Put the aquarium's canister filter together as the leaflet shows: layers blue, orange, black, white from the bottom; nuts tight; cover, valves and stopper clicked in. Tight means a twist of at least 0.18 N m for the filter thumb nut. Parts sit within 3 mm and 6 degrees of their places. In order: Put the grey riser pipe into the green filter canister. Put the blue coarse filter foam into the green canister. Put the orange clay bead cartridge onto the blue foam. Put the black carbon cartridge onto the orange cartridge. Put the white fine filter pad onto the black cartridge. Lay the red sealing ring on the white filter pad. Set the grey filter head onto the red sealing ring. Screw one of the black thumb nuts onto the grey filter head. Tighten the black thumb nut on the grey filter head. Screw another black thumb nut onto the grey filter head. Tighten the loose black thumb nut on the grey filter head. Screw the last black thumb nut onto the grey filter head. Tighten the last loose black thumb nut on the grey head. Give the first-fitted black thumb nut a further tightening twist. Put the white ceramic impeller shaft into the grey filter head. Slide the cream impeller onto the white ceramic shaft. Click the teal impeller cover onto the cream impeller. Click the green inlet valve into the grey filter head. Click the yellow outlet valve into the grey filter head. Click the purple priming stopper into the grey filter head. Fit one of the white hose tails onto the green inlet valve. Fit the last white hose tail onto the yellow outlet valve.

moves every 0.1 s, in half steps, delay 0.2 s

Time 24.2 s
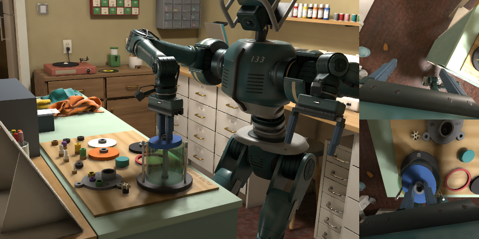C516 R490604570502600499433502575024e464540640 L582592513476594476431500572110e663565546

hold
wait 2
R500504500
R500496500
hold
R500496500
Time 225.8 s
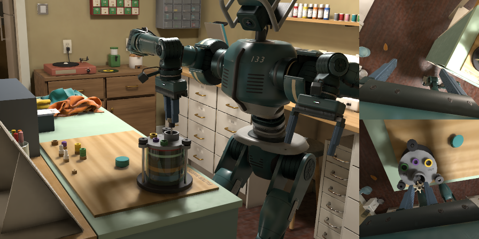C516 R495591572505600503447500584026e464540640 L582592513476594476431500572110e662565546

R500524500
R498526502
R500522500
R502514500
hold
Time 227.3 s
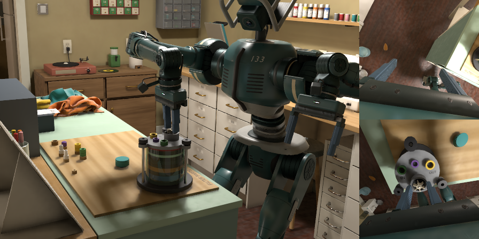C516 R494596572506600504447500585037e464542640 L582592513476594476431500572110e662565546

R453484534497498505500
R438504543497498505506
R425522551497498505500
R421536558495498507506e466514577
R421540558495498507500
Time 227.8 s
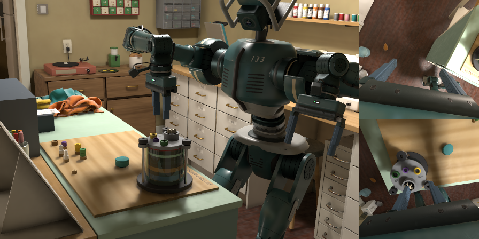C516 R484589580502600501446500584050e459539650 L582592513476594476431500572110e662565546

R421542558497498507506
R422546556497498507500
R429560550495498509504
R442574542495498509500
R459584531497498507500
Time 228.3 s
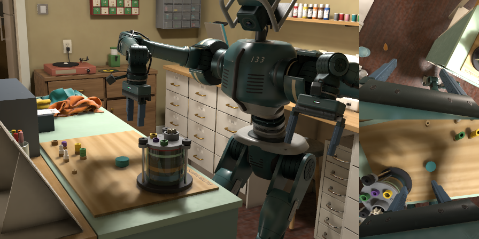C516 R462600595496600497444500583062e451545671 L582592513476594476431500572110e662566546

R475590518497498507500e495534517
R487580508497498505500e497524507
R496562503497498505500
R500538500
hold
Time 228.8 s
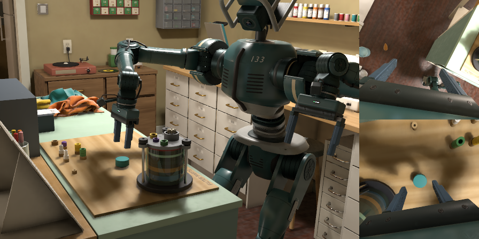C516 R452623602490599493442500582066e449554679 L582592513476594476431500572110e662565546

R500502500
hold
hold
R500518500500500500497
R500538500
R500542500500500498500
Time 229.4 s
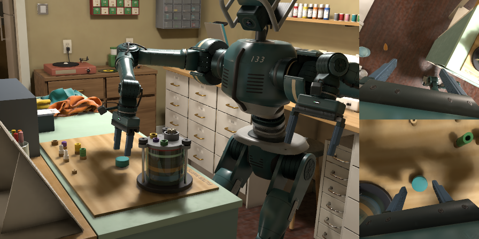C516 R452628602488599492442500582066e449556679 L582592513476594476431500572110e662565546

R500534500
R500524502
R500516500
R500508500
hold
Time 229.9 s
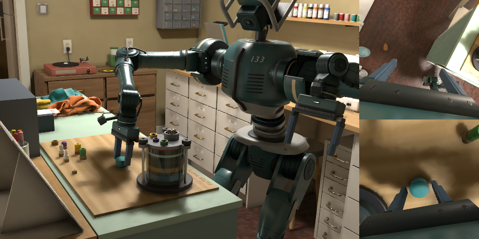C516 R452637603489599492442500582063e449561678 L582592513476594476431500572110e662565546

hold
R500500500500500500471
hold
hold
hold
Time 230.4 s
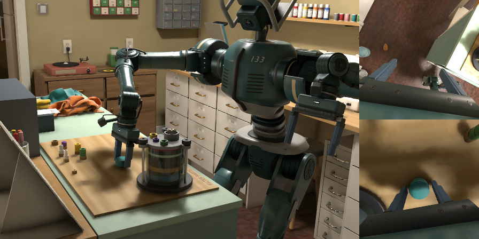C516 R452638603489599492442500582058e449561678 L582592513476594476431500572110e662565546

hold
hold
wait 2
R500480500500498500500
R500456500
R500428498500498500500
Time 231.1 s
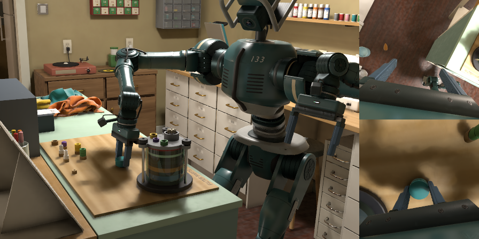C516 R452636603489599492442500581046e449561678 L582592513476594476431500572110e662565546

R500412498500496500500
R505402495500494500500
R514404487500494500500
R532410474502494500500e507454479
R551420463502494500500
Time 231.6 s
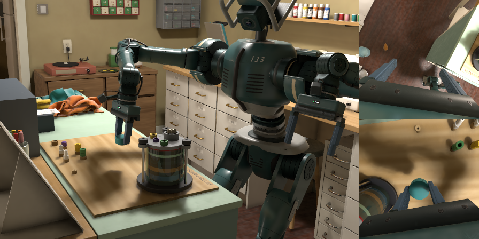C516 R453613601489599491438500579046e450551680 L582592513476594476431500572110e662565546

R563440453500494500500
R572456445500494500500
R578462442500494500500
R579466442500494500500
R579468442498492500500e530474428
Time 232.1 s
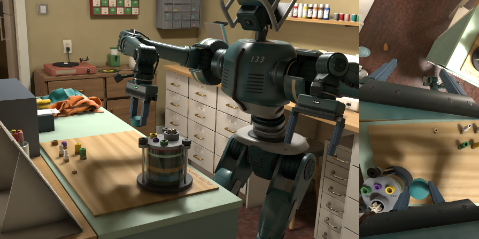C516 R469597590489599491434499575046e452543668 L582592513476594476431500572110e662565546

R579470442498492498500e535474429
R572474447e536480435
R557482456500496500500
R540494471500496500500
R524504484
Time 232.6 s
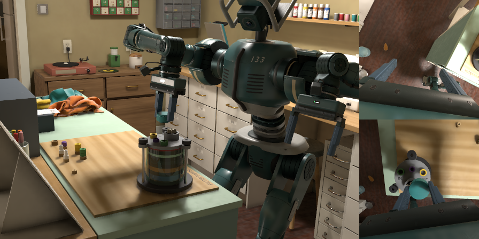C516 R491589574490599491430500571046e463536646 L582592513476594476431500572110e662566546

R509506492
hold
hold
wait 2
R503506504492498512500
R505514505485498521500
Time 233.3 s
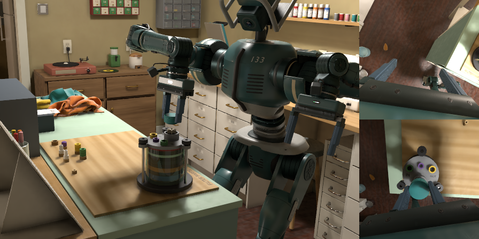C516 R494590572490599490429500570046e464537643 L582592513476594476431500572110e662566546

R507514505482500525500
R505512503486500523500
R503514504492500513500
R500514500
R495510497
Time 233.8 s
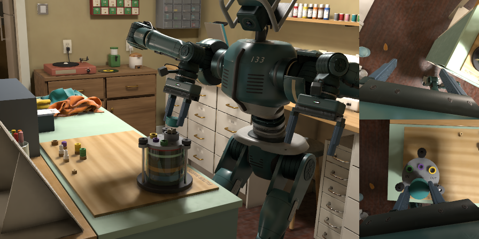C516 R495593573473594479429495570046e465534644 L582592513476594476431500572110e662566546

R493504495
R493502497506500489500
R496502499513500480500
R498504498516500475500
R500506500514500477500
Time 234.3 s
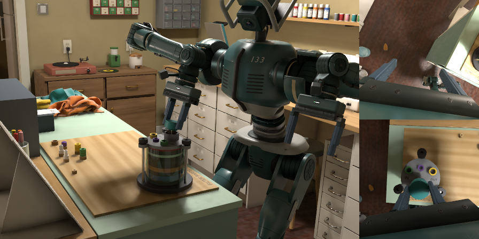C516 R494595572475595480429496570046e464536643 L582592513476594476431500572110e662566546

R500508502508500487500
R502506502503500495500
hold
hold
hold
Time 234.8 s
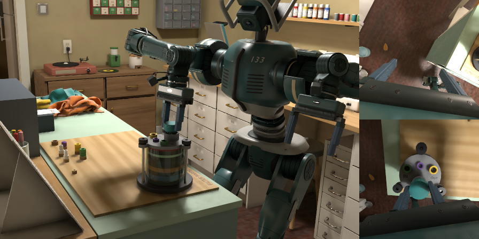C516 R494596572491599490429500570046e463540643 L582592513476594476431500572110e662566546

R500512500
R500522500
R500526500
R500528502
R500528502
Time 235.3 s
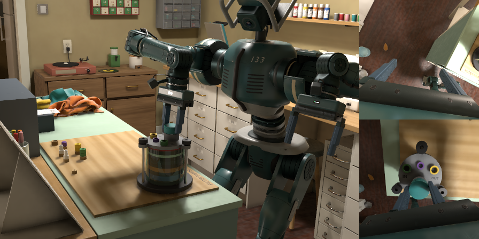C516 R494598572490599490429500570046e463541643 L582592513476594476431500572110e662566546

hold
hold
hold
R500520502
R500512502
R500506502
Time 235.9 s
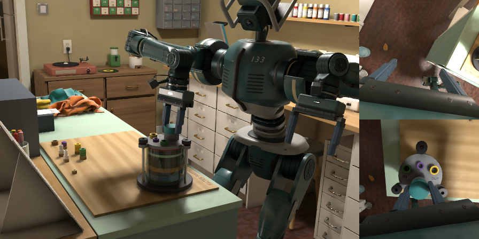C516 R494599572490599489429501570046e462541643 L582592514476594476431500572110e662566546

R500502500
R500498500
hold
hold
R500496500502500500511
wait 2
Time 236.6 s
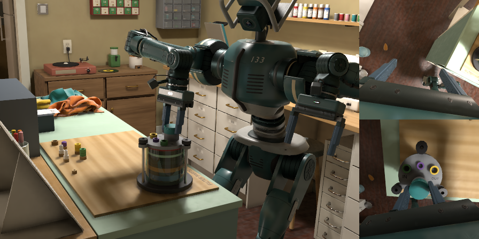C516 R494599572490599489429500570046e463541643 L582592513476594476431500572110e662566546

hold
R500492502
R500474500e505480503
R496460501
R493458505
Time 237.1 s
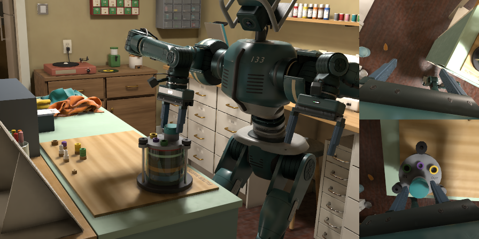C516 R494595572490599490429500570057e463539643 L582592513476594476431500572110e662566546

R480466512500502500500
R463480520
R446496529500504500497
R431512538500504500500
R420524544500504500500
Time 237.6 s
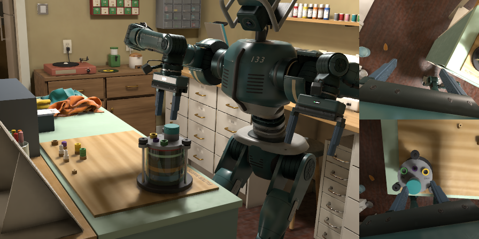C516 R488588576490599490430500571057e462536647 L582592513476594476431500572110e662566546

R417532546500506500500
R419536546500506500497
R417540546502504500500
R417540546502504500500e483520558
R419542546500506502500
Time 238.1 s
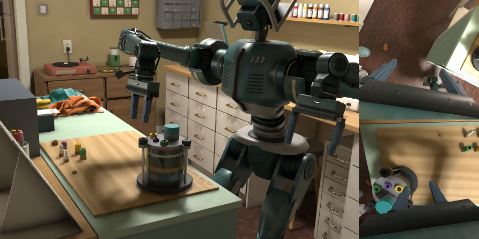C516 R466596588490599490433501574051e453542664 L582592513476594476431500572110e662566546

R419544546500506502497
R420544546500504500500
R419546546500506500500
R419544546
R419544546500504502496
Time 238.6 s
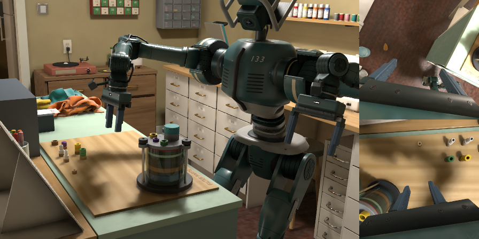C516 R443607600490599491436501577048e450549679 L582592513476594476431500572110e663565546

R420546546500506502500
R426544543500506500500
R435538535500504500500e500512512
R450532529
R468524517500502502500
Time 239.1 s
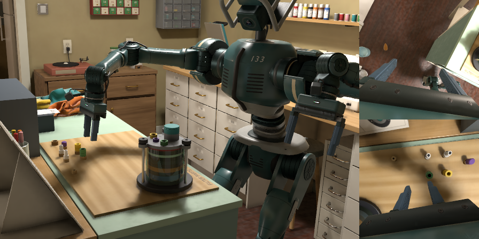C516 R422620612489599491440501580044e449556688 L582592513476594476431500572110e663565546

R481518509
R492508503500502500500
hold
hold
R502518502500500500495
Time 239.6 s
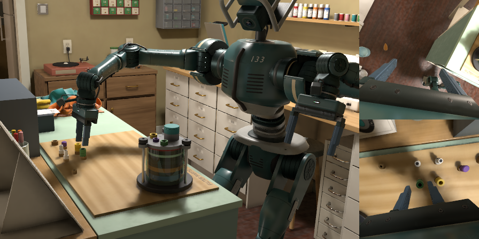C516 R415625616489599492442500581044e449558689 L582592513476594476431500572110e662565546

R503534504
R502538502
R500530500
R500522500
R502516502
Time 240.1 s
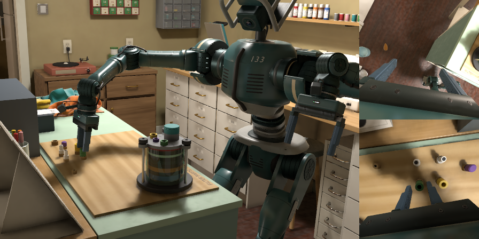C516 R416631616489599492442500581039e449560689 L582592513476594476431500572110e662565546

R500508500
hold
hold
R500500500502500500471
hold
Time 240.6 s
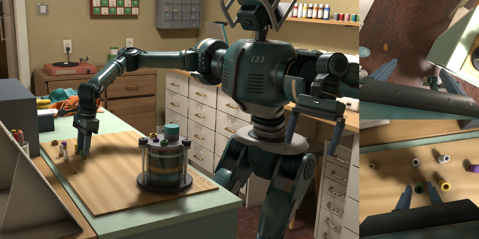C516 R416634616489599492442500581039e449562688 L582592513476594476431500572110e662565546

hold
hold
hold
hold
hold
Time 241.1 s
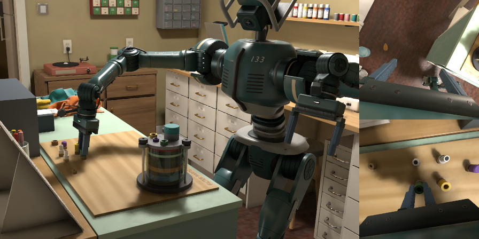C516 R416634616489599493442500581020e449561688 L582592513476594476431500572110e662565546

hold
R500478500
R502452498
R507426493
R516414487
R534414472500498500500
R554424457e502462477
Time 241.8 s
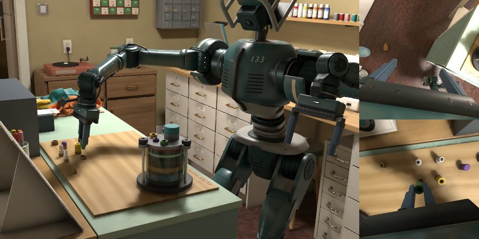C516 R417619615489599492442500581020e449556689 L582592513476594476431500572110e662565546

R570444444500496500500
R579462436500496500500
R582472435500496500500
R584476433500496500500
R584478433500496500500
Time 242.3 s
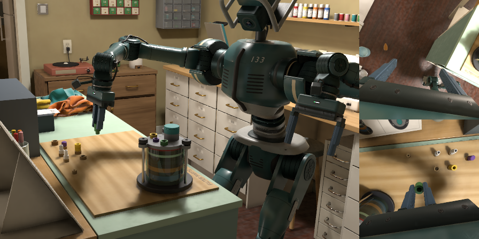C516 R434606602489599492439500580020e450550682 L582592513476594476431500572110e662566546

R584476433498496498500e513478433
R584476433498496498500
R584476433500496500500
R582478435500496500500
R584478433
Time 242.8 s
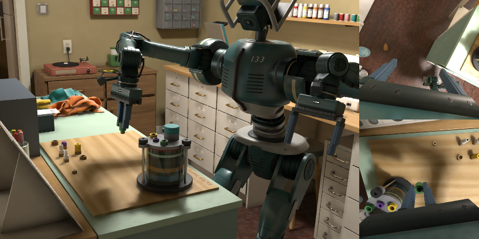C516 R460598582489599492436499577021e454544660 L582592513476594476431500572110e662565546

R582478433500496500500
R584476435500494500500
R577480440
R564486449498498498500e541488444
R543498466
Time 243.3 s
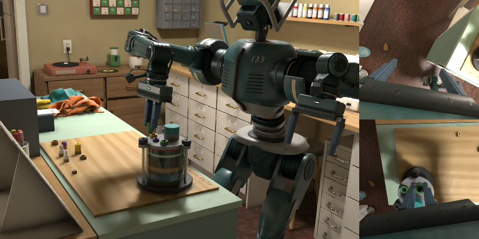C516 R481593565489599492433499575021e462541643 L582592513476594476431500572110e662565546

R525508482498498500500
R511508492
hold
hold
hold
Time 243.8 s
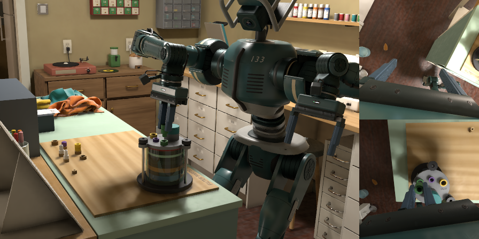C516 R489593559490599490433500574021e469540634 L582592513476594476431500572110e662565546

hold
R498506500502500500500
R498512502504500499500
R498518502
R500518500
R500520500
R500522500
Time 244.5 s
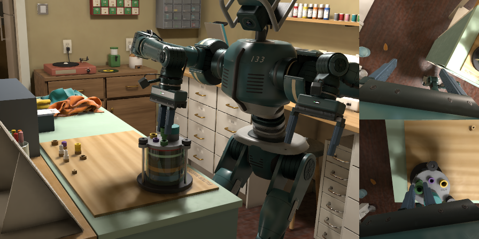C516 R489596559490599492433499574021e469541634 L582592513476594476431500572110e662565546

R500530500
R500534500
R500532500
hold
hold
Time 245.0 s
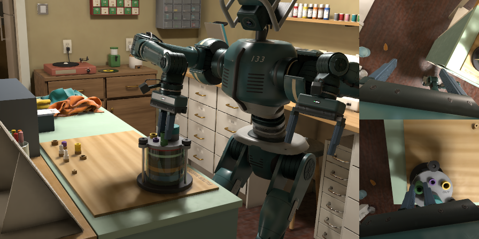C516 R489599559489599491433499574021e469543633 L582592514476594476431500572110e662565546

R500516500
R500510500
R500506500
R500502500
R500500500
R500498500
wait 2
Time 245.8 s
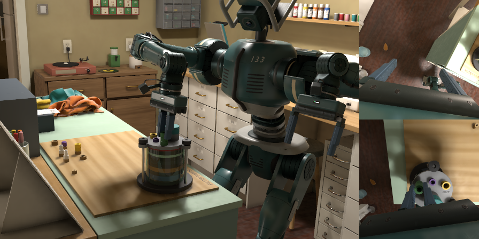C516 R489599559490599492433499574021e469543634 L582592513476594476431500572110e662565546

R500498500500500500510
hold
hold
hold
R500490500
R500470500
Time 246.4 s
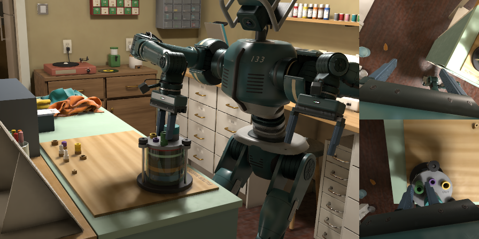C516 R489599559490599492433499574031e469543634 L582592513476594476431500572110e662565546

R494458503
R488462510
R475472520502502498500
R459488535502504498500
R445506548502504498500
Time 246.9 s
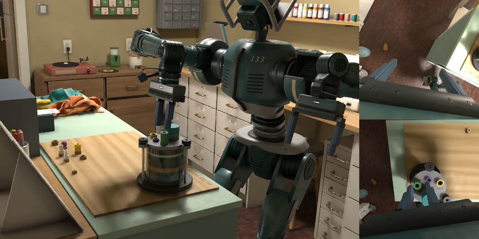C516 R486590561490599493433499574031e468539636 L582592513476594476431500572110e662565546

R433522558502504498500
R427530563502504498503
R426534565503506495500e463514569
R428534565503506495503
R429532563502506498500
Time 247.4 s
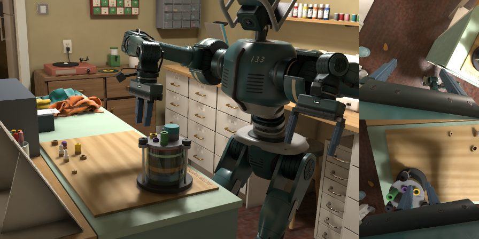C516 R468595577493600494436500577034e457542654 L582592513476594476431500572110e662565546

R427534563502506498500
R426534565504506497500
R426534565504504497500
R428532565504504497500
R428532565504506497503
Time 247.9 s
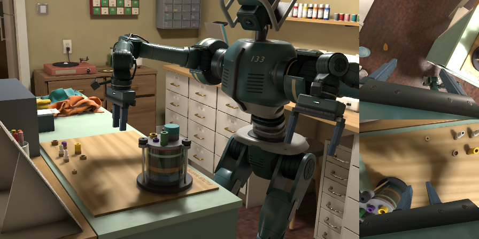C516 R450604593495600496440501580035e451547668 L582592513476594476431500572110e663565546

R427532563502506498500
R427534563502506500503e497514545
R429534563504506499500e501508540
R428532565504506497500
R428532565502506498500
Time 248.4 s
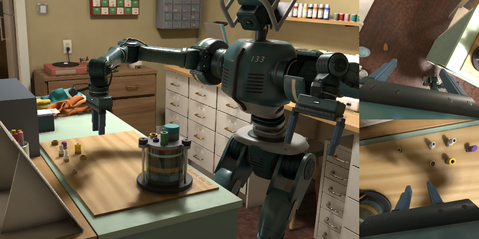C516 R430613610497600498444500583039e449553683 L582592513476594476431500572110e662565546

R433532560502504498500
R438532555502504498500
R452528542502504500503
R470524527502502500500
R486516513
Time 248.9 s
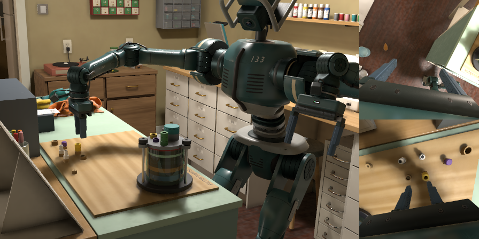C516 R411622627500600500448500586040e449557690 L582592513476594476431500572110e662565546

R494506503
hold
hold
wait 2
R502518500500502500496
R502536500
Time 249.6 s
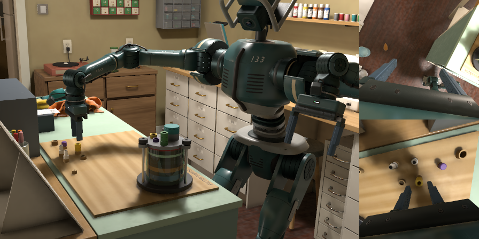C516 R408625629500600500449500586042e449559690 L582592513476594476431500572110e662565546

R500540502
R500532500
R500522500
R500516500
hold
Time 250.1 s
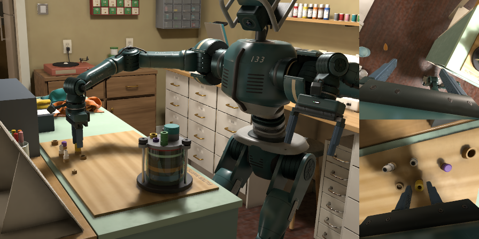C516 R408632629501600501450500586038e449562690 L582592513476594476431500572110e662565546

hold
R500500500500500502471
hold
hold
hold
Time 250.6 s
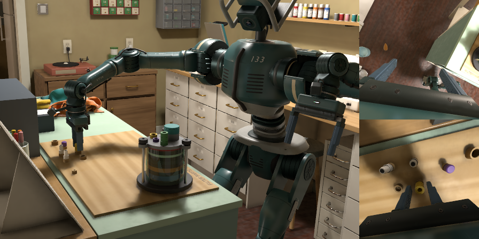C516 R409634629500600501449499586033e449563689 L582592513476594476431500572110e662565546

hold
hold
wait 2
R500480500
R502456498
R511438492
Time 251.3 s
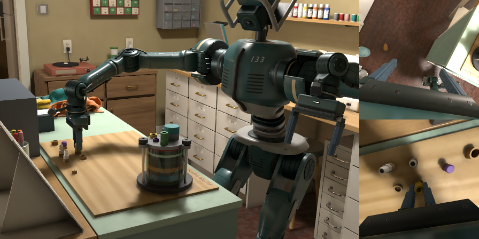C516 R408634629500600501450499586020e449563690 L582592513476594476431500572110e662565546

R521430482
R539432467e501466494
R559440454
R572452443
R577464438498500498500
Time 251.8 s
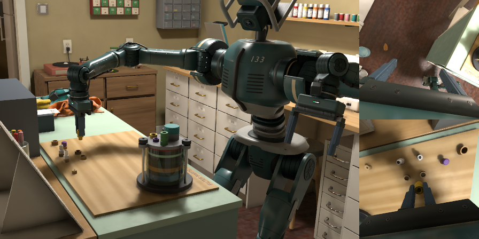C516 R414618625499600501449499586020e450556690 L582592513476594476431500572110e662565546

R577470438
R579470438
R582470435e504476449
R581470438500498500500
R579470438
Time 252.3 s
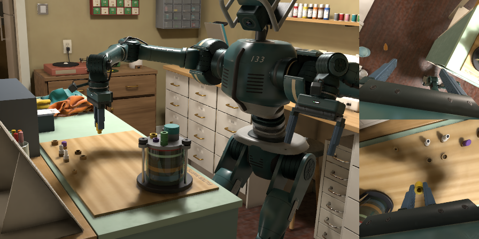C516 R434608609500600500449500586020e450551682 L582592513476594476431500572110e662565546

R581470438
R580470436
R581470438
R579470438
R579472438e527478433
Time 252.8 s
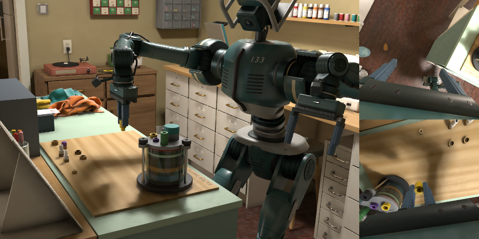C516 R459599590499600500449499586020e453544663 L582592513476594476431500572110e662566546

R572476443e530478436
R561482451
R541496469
R523506482
R509506492
